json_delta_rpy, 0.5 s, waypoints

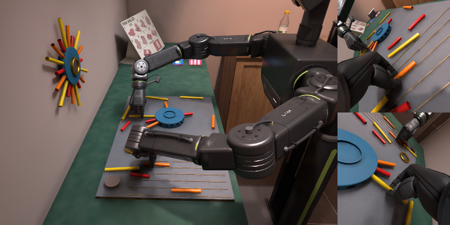R 616 -87 33, 0 0 -100, 4 100 0, 0, tips 13 30 105, 14 47 106, 6 37 55, -8 35 50, -18 34 45. L 546 191 27, -1 0 -100, 11 99 0, 3, tips 12 -27 105, 13 -50 106, 6 -37 63, -8 -34 55, -18 -32 50. Base. Camera 480 808 635, 2 -84 -55, -100 -2 0

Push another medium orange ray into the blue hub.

{"right": {"position": {"x": -4.5, "y": 0.8, "z": 0.3}, "rotation": {"roll": -0.1, "pitch": -0.3, "yaw": 1.1}, "thumb": {"thumb_x": 1.2, "thumb_y": 7.1, "thumb_z": -2.1}, "index": {"index_x": 1.3, "index_y": -8.3, "index_z": -2.6}, "middle": {"middle_x": 0.0, "middle_y": 0.0, "middle_z": -0.1}, "ring": {"ring_x": 0.0, "ring_y": 0.1, "ring_z": -0.1}, "little": {"little_x": 0.2, "little_y": 0.0, "little_z": -0.1}}, "left": {"position": {"x": 0.0, "y": 1.7, "z": -2.8}, "rotation": {"roll": 0.1, "pitch": 0.0, "yaw": 0.0}, "grip": 0.00, "thumb": {"thumb_x": 0.6, "thumb_y": -8.1, "thumb_z": -1.9}, "index": {"index_x": 1.3, "index_y": 9.8, "index_z": -2.6}, "middle": {"middle_x": 0.0, "middle_y": 0.0, "middle_z": -2.5}, "ring": {"ring_x": 0.0, "ring_y": 0.0, "ring_z": -3.0}, "little": {"little_x": 1.0, "little_y": -1.0, "little_z": -1.5}}, "base": {"forward": -0.1, "left": 0.1, "turn_left": 0.0}}
